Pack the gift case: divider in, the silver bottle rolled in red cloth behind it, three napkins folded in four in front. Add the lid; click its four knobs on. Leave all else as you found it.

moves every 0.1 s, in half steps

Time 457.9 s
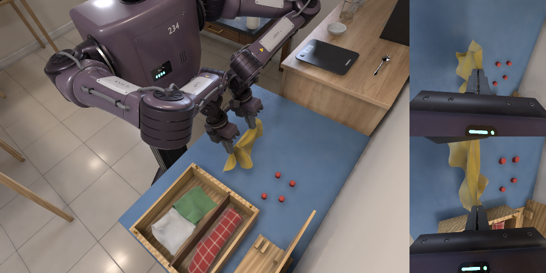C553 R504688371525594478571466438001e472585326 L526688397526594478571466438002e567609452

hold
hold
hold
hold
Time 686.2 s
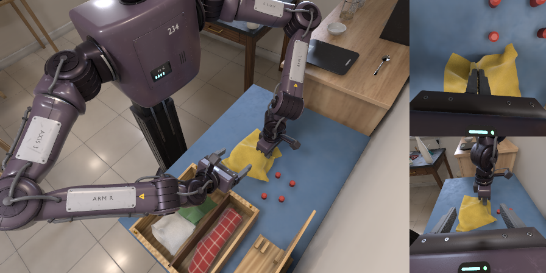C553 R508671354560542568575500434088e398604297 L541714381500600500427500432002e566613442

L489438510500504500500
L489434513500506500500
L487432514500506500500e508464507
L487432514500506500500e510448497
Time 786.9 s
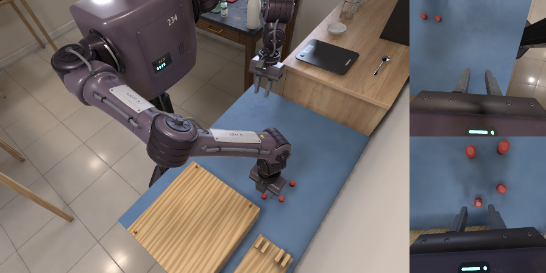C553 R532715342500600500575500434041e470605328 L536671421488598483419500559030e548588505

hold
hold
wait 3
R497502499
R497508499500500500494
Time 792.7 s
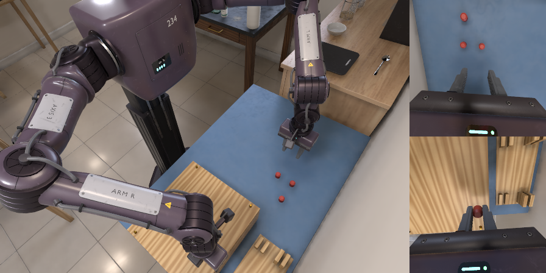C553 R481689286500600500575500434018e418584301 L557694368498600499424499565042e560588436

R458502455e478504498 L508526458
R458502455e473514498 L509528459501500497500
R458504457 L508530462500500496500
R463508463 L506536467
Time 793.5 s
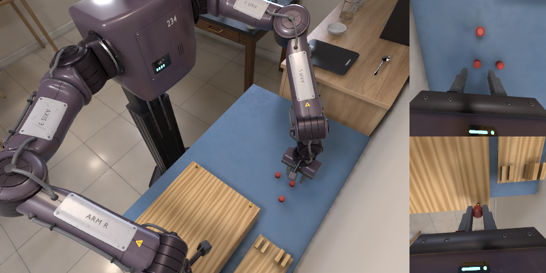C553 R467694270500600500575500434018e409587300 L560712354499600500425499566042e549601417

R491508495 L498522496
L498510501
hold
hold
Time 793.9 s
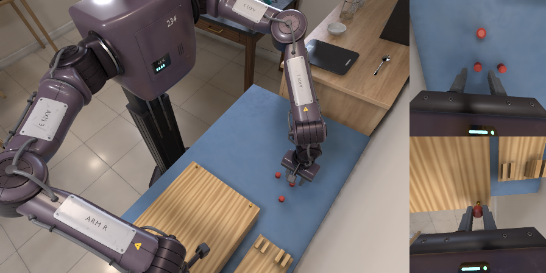C553 R466695269500600500575500434018e409588300 L559715353500600500425500566042e548603415

hold
hold
hold
R499498503
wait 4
R500498504 L500498504
R502498506 L500498506
hold
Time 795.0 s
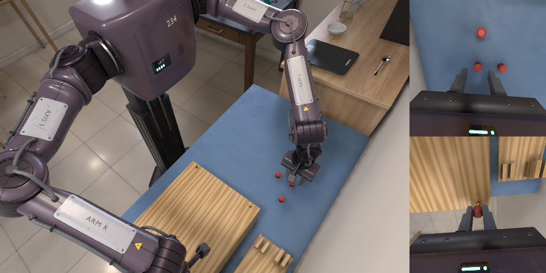C553 R467695269500600500575500434018e409588300 L560715353500600500425500566042e548603415

hold
hold
R499500503
R499502503
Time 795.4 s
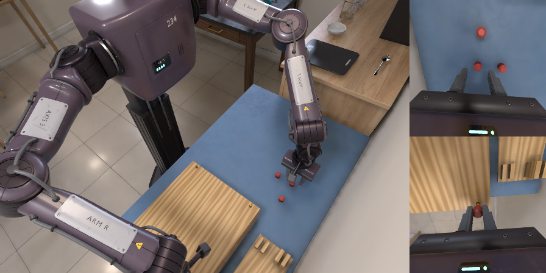C553 R467696269500600500575500434018e410588300 L560715353500600500425500566042e548603416

R502506504
R503510503
R501512502
R499510503
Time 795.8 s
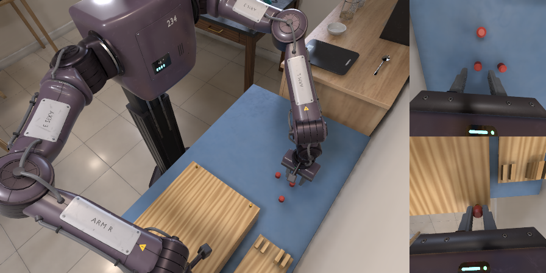C553 R467698269500600500575500434018e411589300 L560715353500600500425500566042e548603416

R499508503
L500498504
R499500503
hold
hold
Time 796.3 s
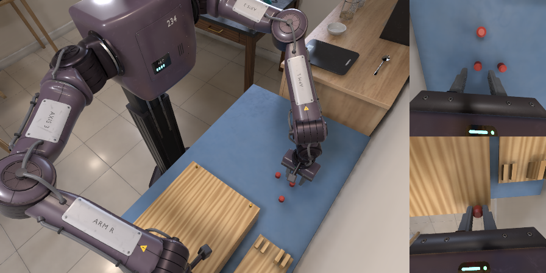C553 R467700269500600500575500434018e411590300 L560715354500600500425500566042e548603416

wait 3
R500500504
R500502504
R499502503
R499502503
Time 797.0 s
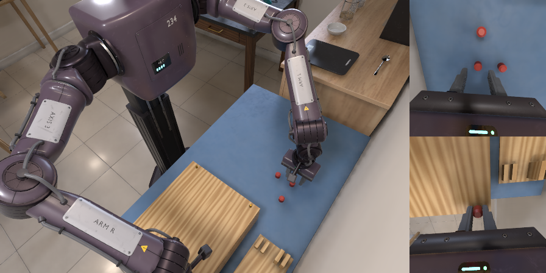C553 R467700269500600500575500434018e411590300 L560715354500600500425500566042e548603416

R499504503
R499504503
R501502502
R501502502
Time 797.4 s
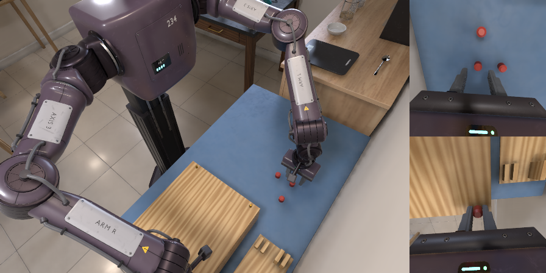C553 R467702269500600500575500434018e412591300 L560715354500600500425500566042e548603416

R499502503
R499504503
R499504503
R499506503
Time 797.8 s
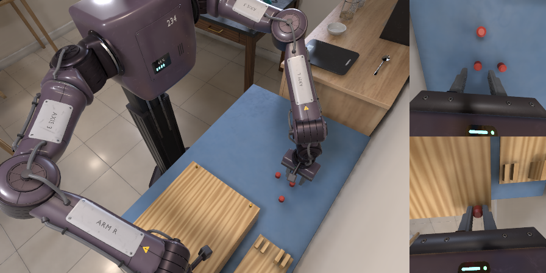C553 R467702269500600500575500434018e412591300 L560714354500600500425500566042e548603416

R499508503
R499498503
hold
hold
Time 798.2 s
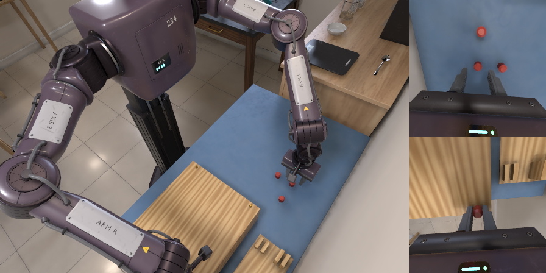C553 R467702269500600500575500434018e412591300 L560715353500600500425500566042e548603415

hold
hold
hold
R499502503
R499508503
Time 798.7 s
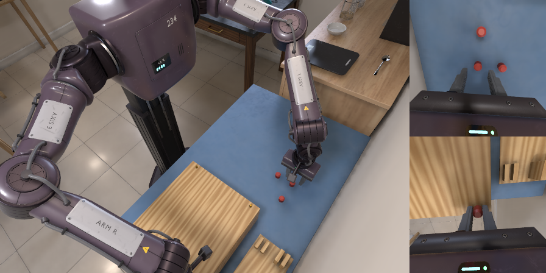C553 R467702269500600500575500434018e412591300 L560714354500600500425500566042e548603416

R499512503
R499516503
R499518503502500499500
R499518503
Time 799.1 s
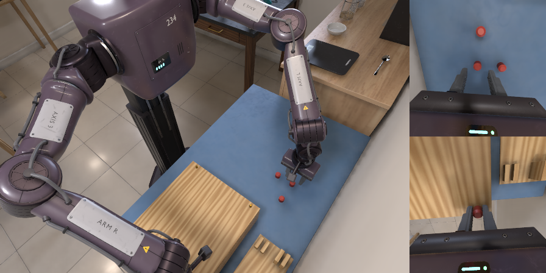C553 R467703269500600500575500434019e413592300 L560714354500600500425500566042e548603415

hold
R499516503
hold
R499518503
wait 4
R500508500
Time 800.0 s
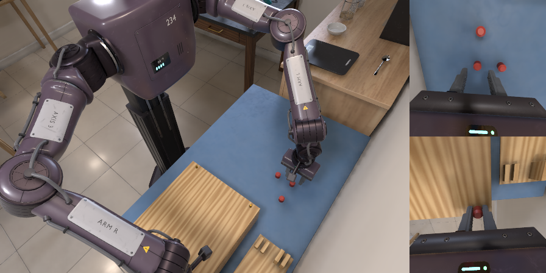C553 R467703269500600500575500434018e413592300 L560714354500600500425500566042e548603415

R499514503
hold
hold
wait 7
R499508503
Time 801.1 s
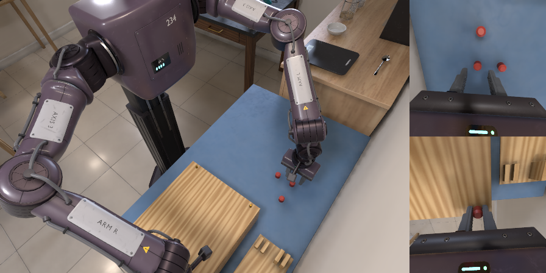C553 R467703269500600500575500434018e413592300 L560714354500600500425500566042e548603415

R499504503
R499502503
R501498502
hold
R501496502
hold
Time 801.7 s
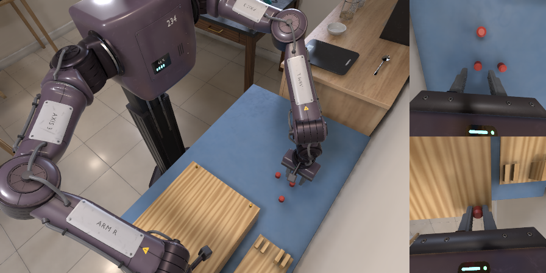C553 R467703269500600500575500434018e412592300 L560714354500600500425500566042e548603416

hold
hold
hold
hold
hold
hold
hold
R499494503
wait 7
R499498503
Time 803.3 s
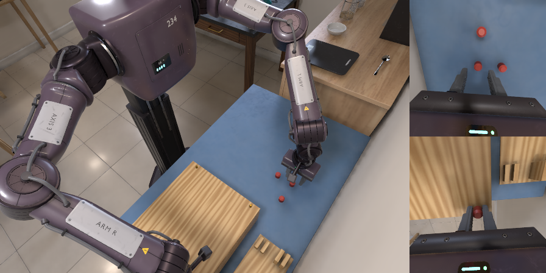C553 R467703269500600500575500434018e412592300 L560714354500600500425500566042e548603416

hold
hold
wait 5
R499498503500500500521
hold
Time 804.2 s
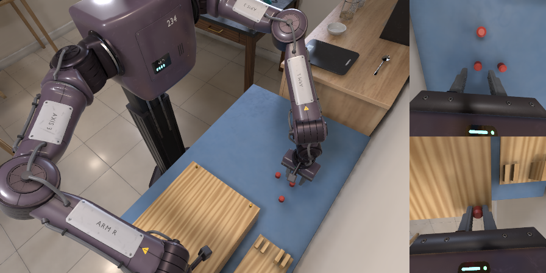C553 R467703269500600500575500434018e412592300 L560715354500600500425500566042e548603416

hold
hold
hold
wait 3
R500492504 L499500503
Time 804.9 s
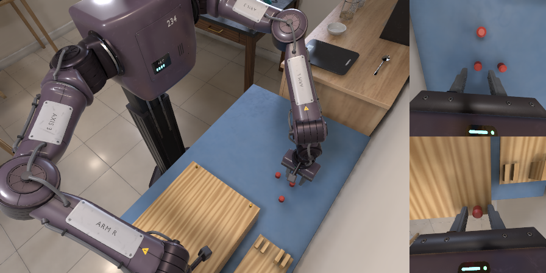C553 R467703269500600500575500434039e412592300 L560715354500600500425500566042e548603416

R500486504 L499504503500500500495
R499480503 L500510504
R499476503 L500514506500500500493
R500472504498502501500 L500516504
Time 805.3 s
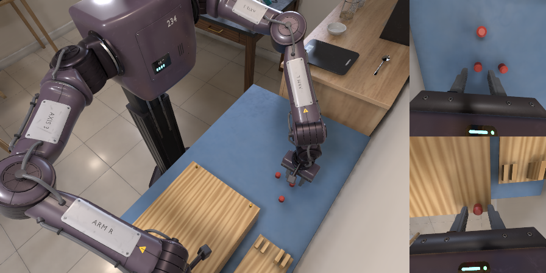C553 R467700269500600500575500434039e410590300 L560716354500600500425500566041e547605415

R503470507 L500518504
R502472510 L500516504
R504472509 L500514504
R503474512 L497514503
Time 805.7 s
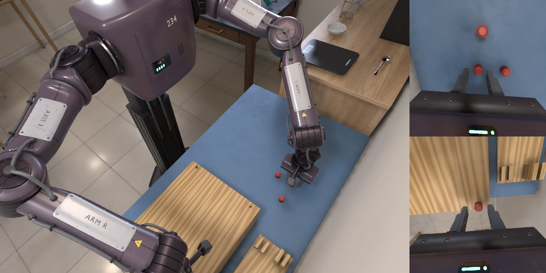C553 R468693270500600499575500434039e408588300 L560721354500600500425500566035e546607414

R503474512 L499514503
R503474512 L499512503
R505476511 L500510504
R504482509 L498508505
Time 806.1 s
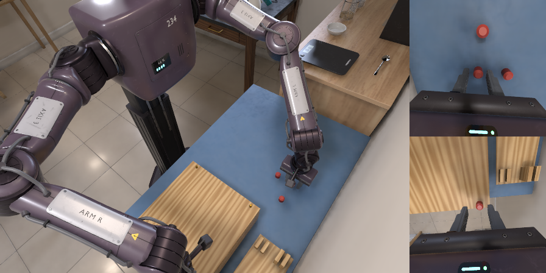C553 R469688272500600499575499434039e407586300 L560724354500600500425500566035e544610413

R501488508 L499504503
L499500503
R499496503
L500498504
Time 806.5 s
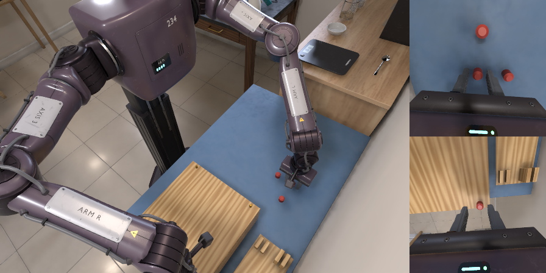C553 R469687273500600499575500434039e407586301 L560725354500600500425500566035e544610413

hold
R500498504 L500498504500500500465
hold
hold
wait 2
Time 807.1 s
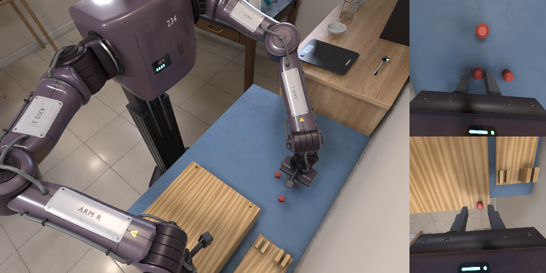C553 R469687273500600500575500434039e407586301 L560725354500600500425500566021e544610413

hold
hold
hold
L500488504
L498476505
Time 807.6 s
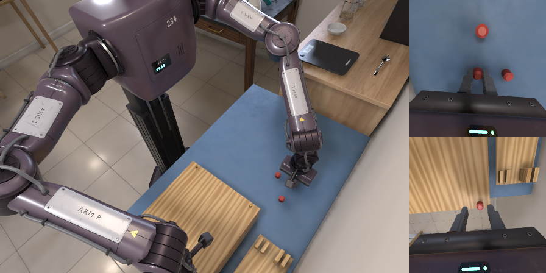C553 R469687273500600500575500434039e407586301 L560724354500600500425500566019e545610413

L495460504
L493448505
L490442508
L482442509
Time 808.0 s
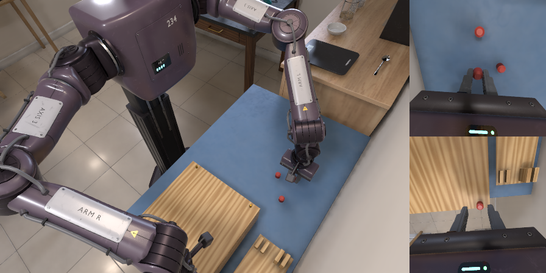C553 R469687273500600500575500434039e407586301 L559714354500600500425500566019e549602417

L472446511
L462452513
L454456515
L451458513
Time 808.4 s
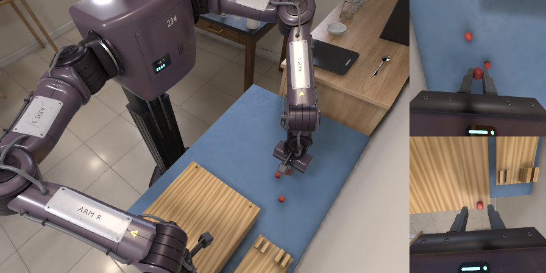C553 R469687273500600500575500434039e407586301 L551703356500600500425500566019e553595421

L450458514
R502498504 L450460514
R508496508 L447468513
R511496511 L444476512
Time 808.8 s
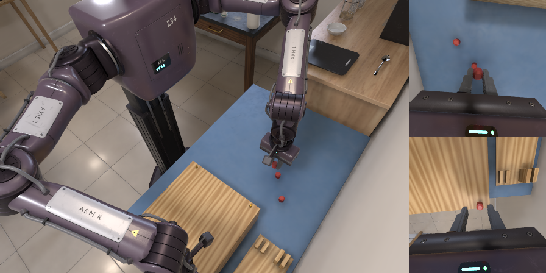C553 R469687273500600500575500434039e407586301 L541695359500600500425500566019e554590423

R517496515 L439484510
R522494517 L437490509
R525494518 L434492508
R523494519 L437492509
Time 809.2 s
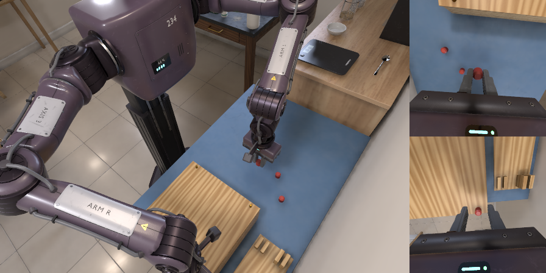C553 R474686276500600500575500434039e410586300 L525692360500600500425500566019e553590421

R523494519e530494500 L437492509
R525494518 L434492508
R525494518 L437492509
R523496519 L437492509
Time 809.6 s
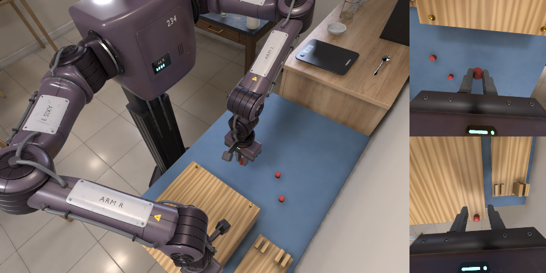C553 R480685280500600500575500434039e415585300 L511690362500600500425500566019e550591416

R523494519 L434492508
R525494518 L437492509
R528496521 L439492510
R531496524 L443494508
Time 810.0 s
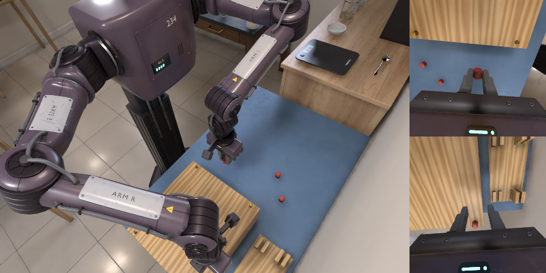C553 R486685283500600500575500434039e420585301 L497689363500600500425500566019e546592411

R538496530 L450498505
R547498535 L457500507e477490475
R551500540 L460500508e476478473
R552502541 L462500507e477488477
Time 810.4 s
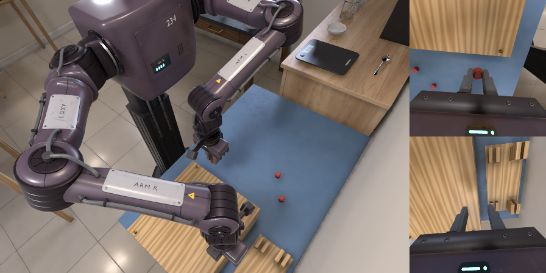C553 R496685290500600500575500434039e428585302 L487689364500600500425500566019e540590405

R551500540 L464500506
R551498540500500500500 L464500506
R552502541 L464502506
R552502541 L464502506
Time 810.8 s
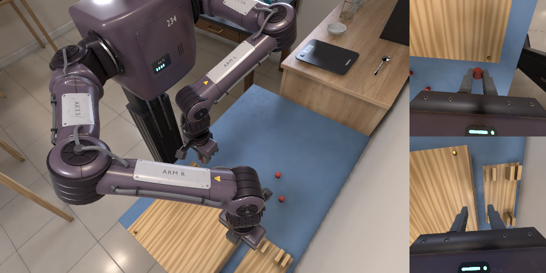C553 R507685299500600500575500434039e439587305 L479689365500600500425500566019e536591401

R552500541e555502523 L467504505
R550500542 L476506505
R548502543 L484508504498500501500
R547502546 L491510504
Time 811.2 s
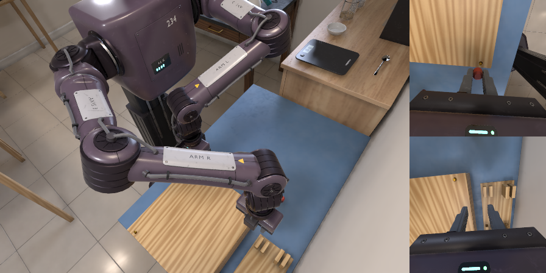C553 R519686308500600500575500434039e450588310 L473691365500600500425500566019e532593398

R544502544 L493510505
R542502539 L493508505
R532500530 L493506503
R517500521 L494504502
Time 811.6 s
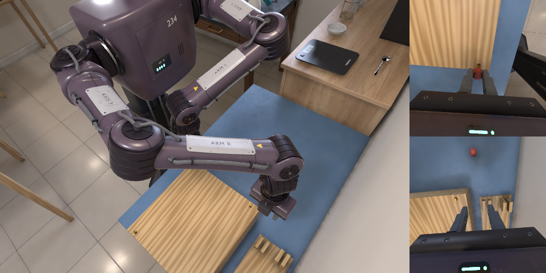C553 R528687316500600500575500434039e459590316 L472693365500600500425500566019e531595397

R506500510
hold
R499498503
hold
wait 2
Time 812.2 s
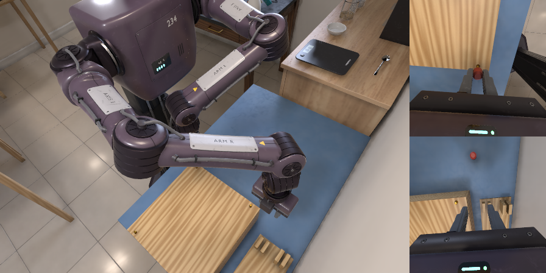C553 R529687317500600500575500434039e460590316 L471693365500600500425500566019e531595397

hold
L501502502
L502506504
L500512504
L500516504
